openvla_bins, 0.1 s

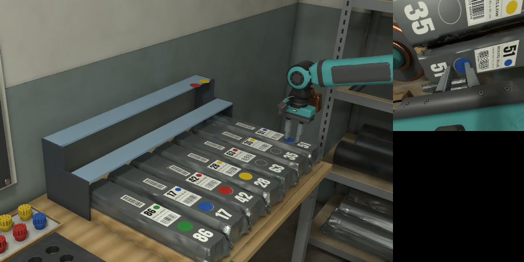R 331 20 1615, -5 90 43, -82 -29 50, 30. Camera 782, 5 -90 -43

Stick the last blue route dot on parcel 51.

128 131 128 128 128 127 70
